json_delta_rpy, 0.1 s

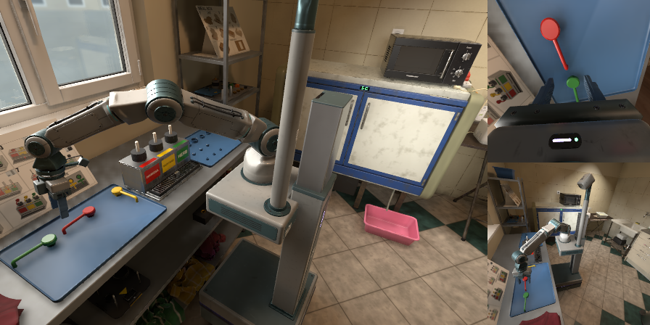R 500 532 906, 1 13 -99, -99 13 0, 58. Base. Camera -289 777 1483, 41 -74 -52, -86 -51 5

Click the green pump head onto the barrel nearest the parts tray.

{"arm": {"position": {"x": -0.7, "y": 14.7, "z": -7.6}, "rotation": {"roll": 0.3, "pitch": 0.3, "yaw": 2.7}}}
